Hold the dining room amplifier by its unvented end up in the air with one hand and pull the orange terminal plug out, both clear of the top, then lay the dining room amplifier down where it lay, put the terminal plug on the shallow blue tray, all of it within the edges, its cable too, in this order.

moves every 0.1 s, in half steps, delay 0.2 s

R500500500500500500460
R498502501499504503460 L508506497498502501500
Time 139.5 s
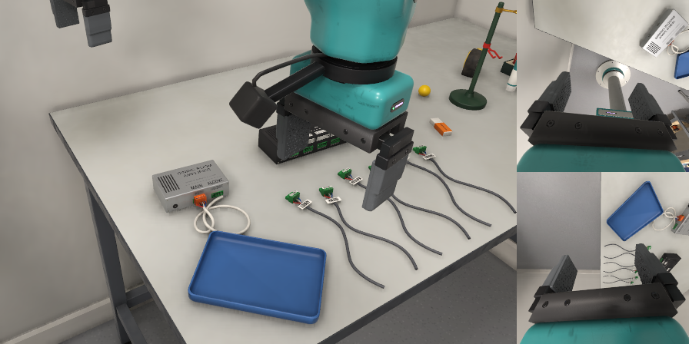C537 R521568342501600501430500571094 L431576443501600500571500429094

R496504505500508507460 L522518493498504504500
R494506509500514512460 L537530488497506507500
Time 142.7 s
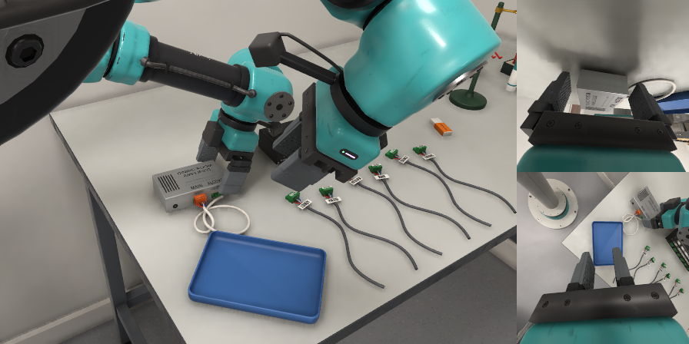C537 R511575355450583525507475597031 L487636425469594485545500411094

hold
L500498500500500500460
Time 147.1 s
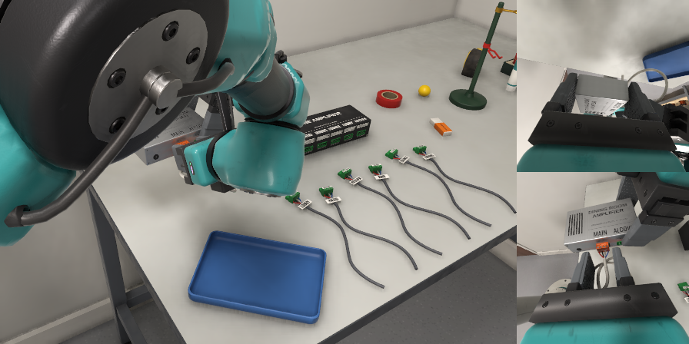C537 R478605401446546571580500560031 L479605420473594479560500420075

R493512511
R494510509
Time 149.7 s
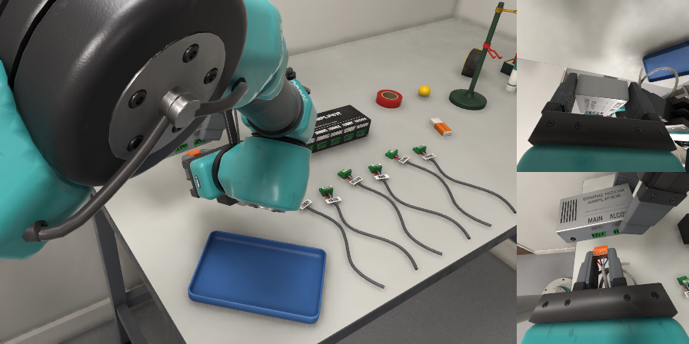C537 R483608396448546572580499560019 L479605420473594479560500420075

hold
R500500500
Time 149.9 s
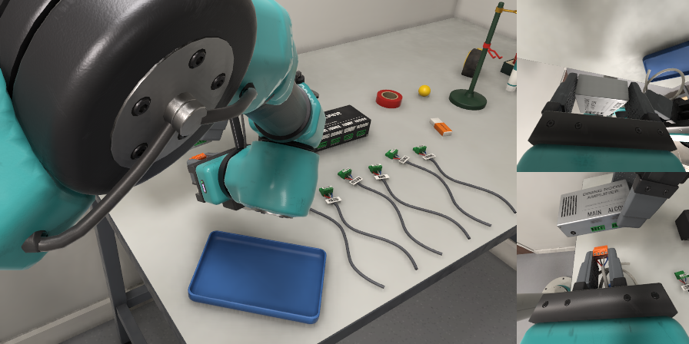C537 R484608394447546572580499560019 L479605420473594479560500420075

hold
L500500500
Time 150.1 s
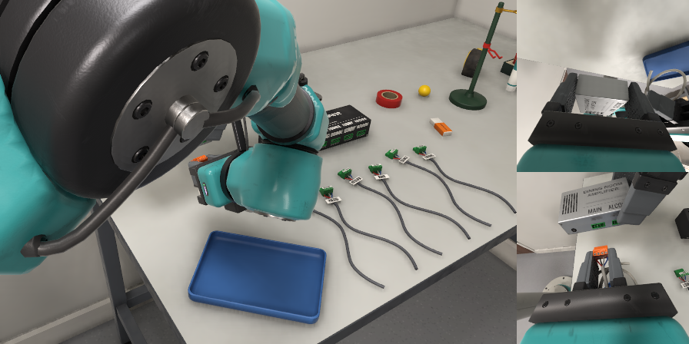C537 R484608394447546571580499560019 L479605420473594479560500420075

R505502492498496497500 L504510502501502502500
R510504486495490492500 L509524506501506502500
R516506480492486488500 L514536510498508501500
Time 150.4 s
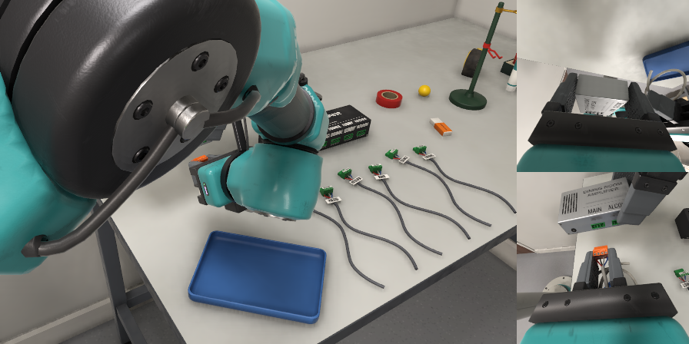C537 R485608394447546571580499560019 L479605420473594480560500420075

R519508474490482485500 L516546511498510501500
R523510469487480480500 L519554512500512500500
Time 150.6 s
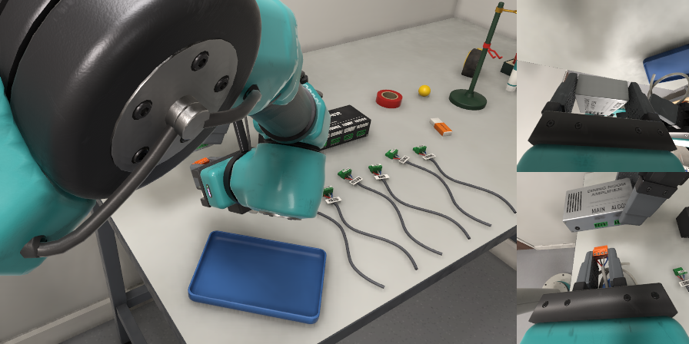C537 R486609391446551566576497565019 L481610421472594480557500418075

R525510465484478479500 L522560512500514500500
R527512464484476479500 L520560513500512500500
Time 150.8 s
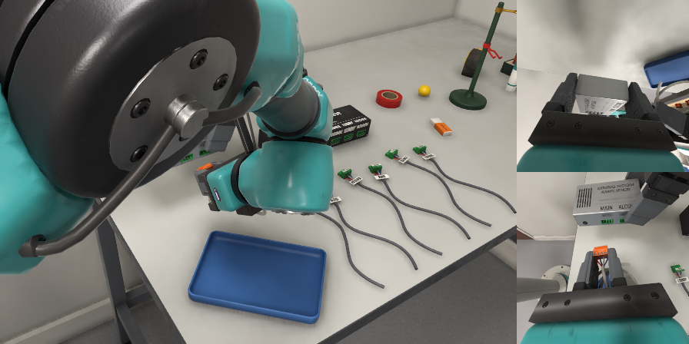C537 R488609389445556562572495569019 L482614422471594481554500416075

R529512463485476476500 L516556511500510500500
R527510464485476476500 L510548508500508500500
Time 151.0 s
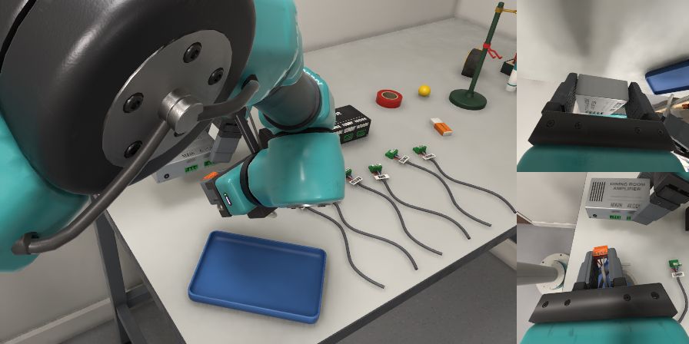C537 R491611385444564554565494575019 L485621423470594483550500413075

R525510465486476478500 L507542503
R525510468487478480500 L504538502
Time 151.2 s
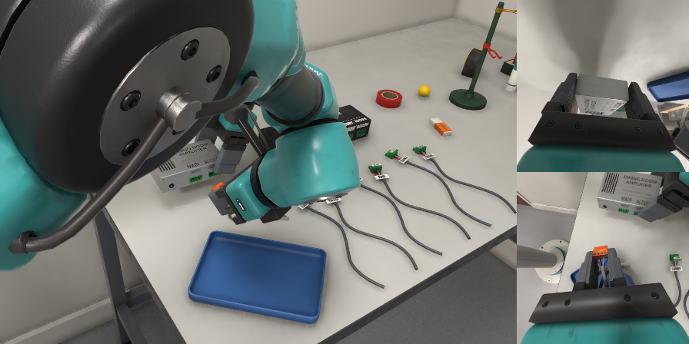C537 R495612380446573543556492583019 L486628425470594484546500411075

R522508472488482481500 L500532500
R517506475489484486500 L500522500
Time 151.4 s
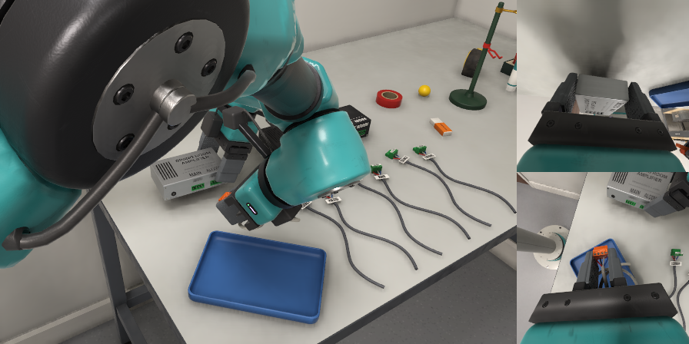C537 R497613377448578536550492587019 L487632425470594484546500411075

R513506480491486489500 L500514500
R512506485494488490500 L500508500499502503500
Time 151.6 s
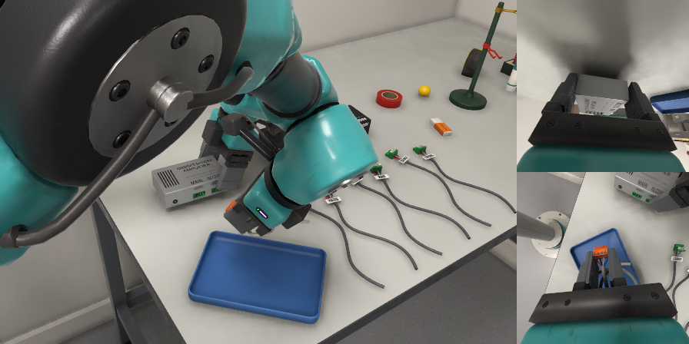C537 R500614374451582530543493590019 L487635425470594484546500411075

R510504489495492492500
R505502492
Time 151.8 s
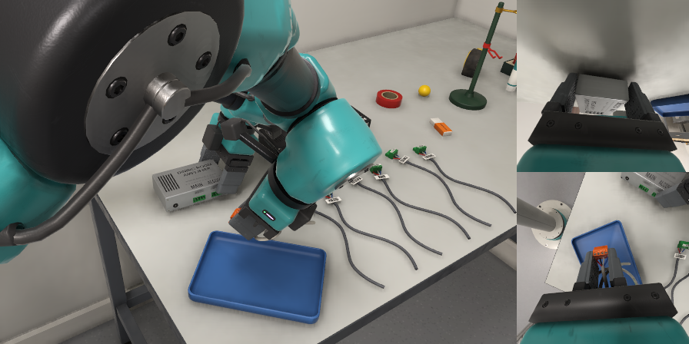C537 R502614372454585524538494592019 L487637425469594485545500411075

R501500497
hold
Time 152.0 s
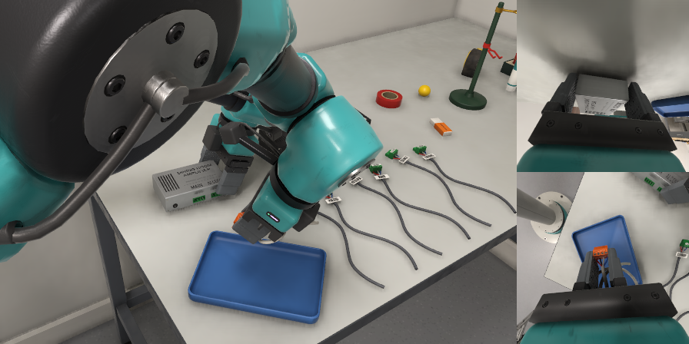C537 R502615371455587522536495593019 L487637425469594485545500411075

hold
R500504500499498498500 L499502498500500500519
R499510498498496497500
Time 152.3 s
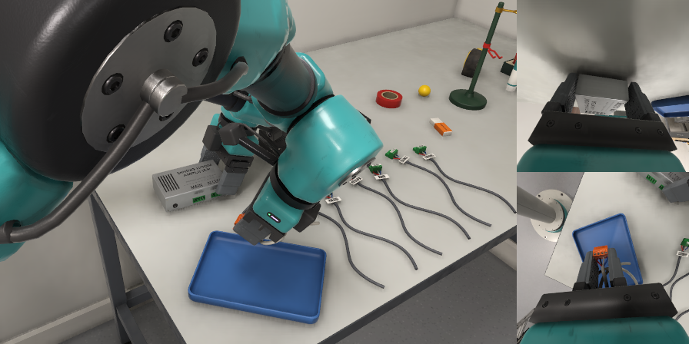C537 R502615371455587522536495593019 L487637425469594485545500411075

R499514498497494495500
R499516498496492493500
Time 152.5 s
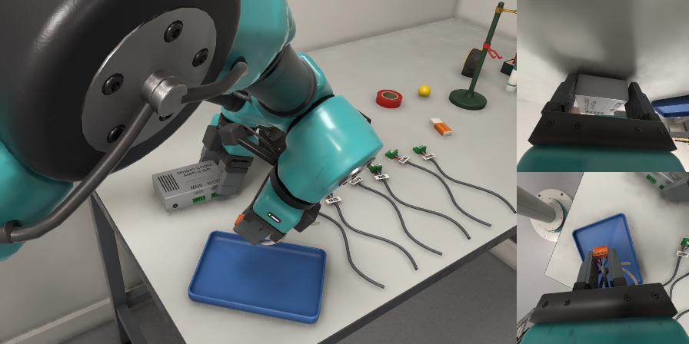C537 R502616371456587521535495594019 L487637425469594485545500411088

R501520497494490490500
R501524497492490488500 L501498502
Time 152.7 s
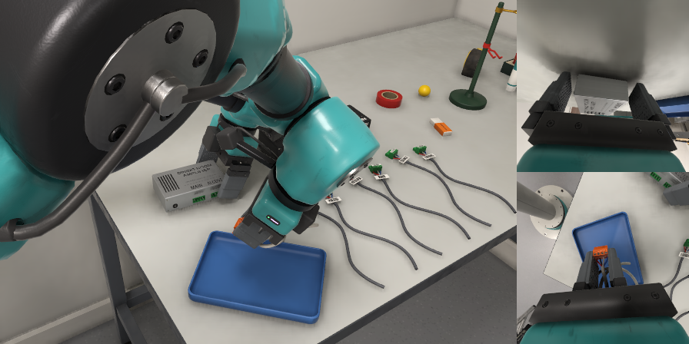C537 R502617370457589518532496595019 L487637425469594485545500411094

R499530498492488488500 L501482502
R498536497492488488500 L500464500
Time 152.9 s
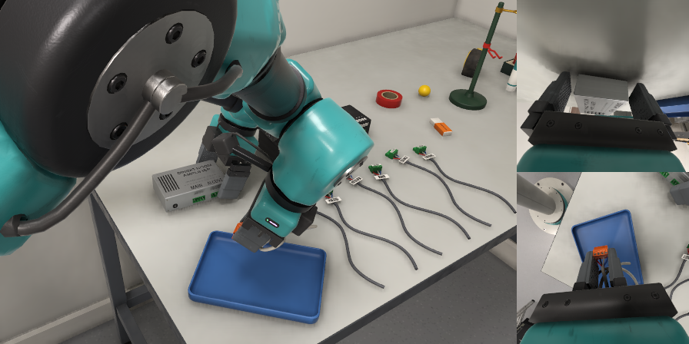C537 R502620370461591514528497596019 L487637425469594485545500411094

R498542497494490490500 L497444499
R499540498 L496434500
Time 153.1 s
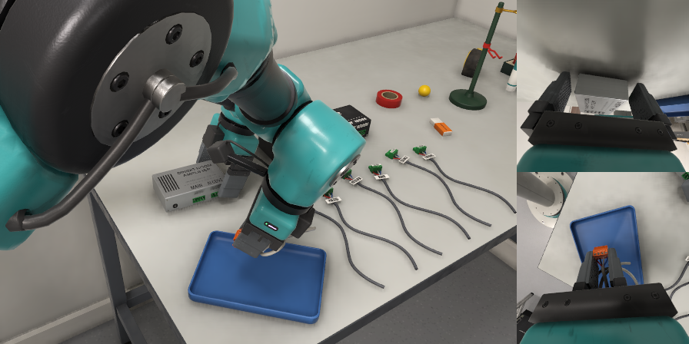C537 R502623370463592510524499597019 L487634425469594485545500411094

R499538498499498498500 L484424505
R497534499 L469422508
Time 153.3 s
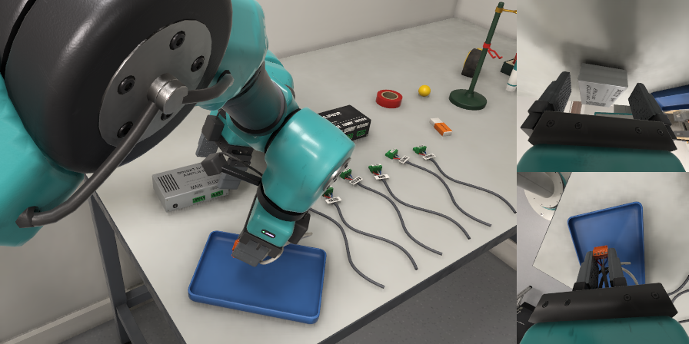C537 R502628370466594507521500598019 L487628425469594485545500411094

R492526503 L460430511
R488520503 L460438511
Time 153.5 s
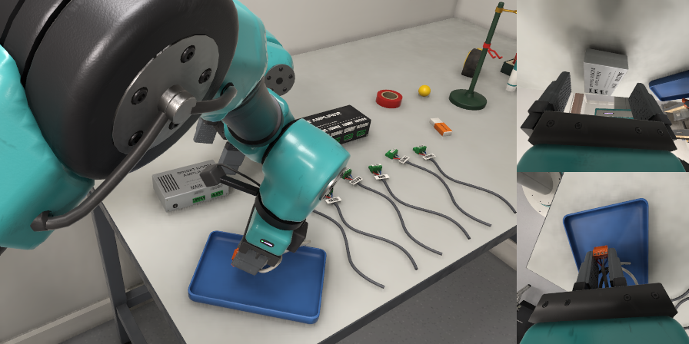C537 R502632369466594507521500598019 L484619426469594485545500411094

R485514502 L466450510
R485508502 L471456507
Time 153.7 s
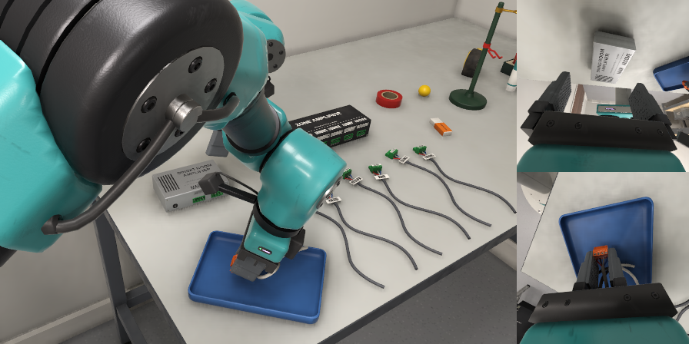C537 R500635370466594507521500598019 L478610427469594485545500411094

R488504503 L475466506
R490502504 L482476505
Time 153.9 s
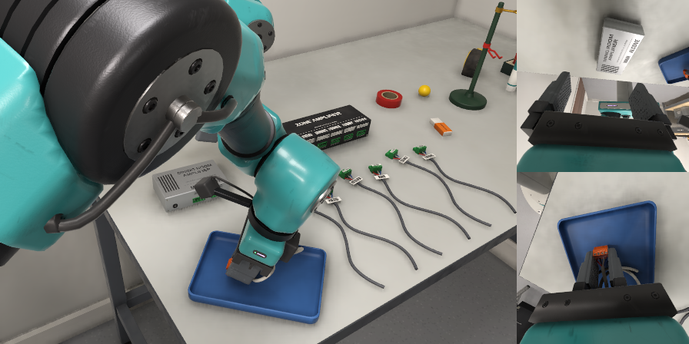C537 R499636370466594507521500598019 L476606428469594485545500411094

L490488504
R497500499
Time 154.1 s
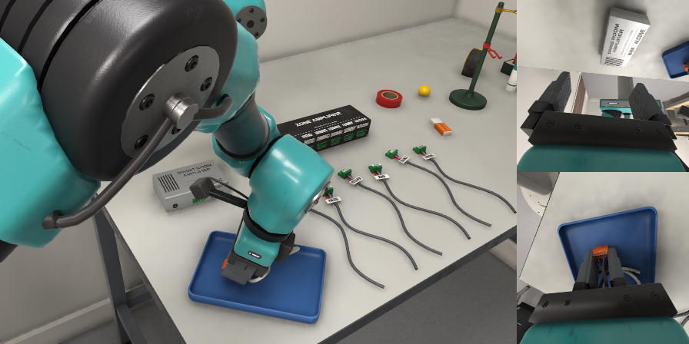C537 R498636370466594507521500598019 L474603428469594485545500411094

L500500500
R500500500
